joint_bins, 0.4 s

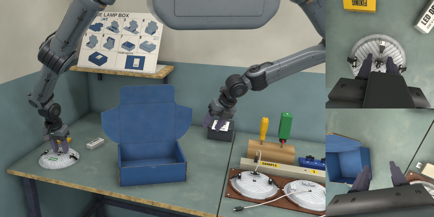R joints 7 52 -73 117 -8 -46 -92, 253 -127 181, 30 30 -90, 8 -95 -29, 50. L joints 21 35 -25 29 -41 -16 17, 420 502 38, 19 -8 -98, -37 -93 0, 38. Torso joints 717. Base. Camera -809 268 687, 92 -17 -36, -17 -98 1

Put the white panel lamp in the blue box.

128 128 128 128 128 128 128 135 133 125 126 117 130 132 123 89 128 128 128 128
